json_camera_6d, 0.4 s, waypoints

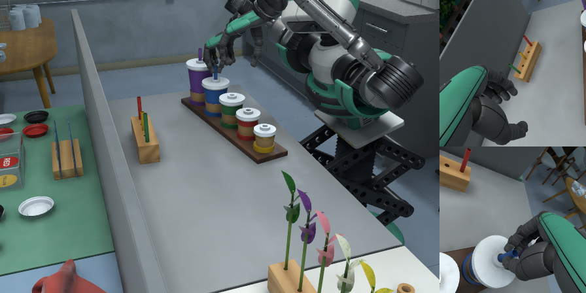R -13 -260 1603, -1 88 48, -98 -11 18, 5, tips 15 36 124, 21 56 125, 4 56 125, -12 51 121, -28 53 109. L 58 -217 1201, 0 88 47, 90 21 -39, 44, tips 15 -17 124, 21 -76 126, 4 -76 125, -12 -77 122, -28 -79 110. Base. Camera 1495, 0 -88 -48
{"right": {"position": [-0.013, -0.260, 1.603], "rotation": [-0.206, 0.465, -0.861, -0.978, -0.105, 0.178], "gripper": 0.005, "thumb": [0.015, 0.036, 0.124], "index": [0.021, 0.056, 0.125], "middle": [0.004, 0.056, 0.125], "ring": [-0.012, 0.051, 0.121], "little": [-0.028, 0.053, 0.109]}, "left": {"position": [0.058, -0.217, 1.201], "rotation": [0.441, -0.424, 0.791, 0.898, 0.210, -0.387], "gripper": 0.044, "thumb": [0.015, -0.017, 0.124], "index": [0.021, -0.076, 0.126], "middle": [0.004, -0.076, 0.125], "ring": [-0.012, -0.077, 0.122], "little": [-0.028, -0.079, 0.110]}, "base": [0.000, 0.000, 0.000]}

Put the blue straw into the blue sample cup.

{"right": {"position": [-0.013, -0.260, 1.603], "rotation": [-0.199, 0.472, -0.859, -0.980, -0.091, 0.177], "gripper": 0.003, "thumb": [0.016, 0.036, 0.124], "index": [0.021, 0.055, 0.125], "middle": [0.004, 0.055, 0.124], "ring": [-0.012, 0.051, 0.121], "little": [-0.028, 0.053, 0.110]}, "left": {"position": [0.058, -0.218, 1.201], "rotation": [0.441, -0.424, 0.791, 0.898, 0.210, -0.387], "gripper": 0.044, "thumb": [0.015, -0.017, 0.124], "index": [0.021, -0.077, 0.126], "middle": [0.004, -0.076, 0.125], "ring": [-0.012, -0.077, 0.122], "little": [-0.028, -0.079, 0.110]}, "base": [0.000, 0.000, 0.000]}
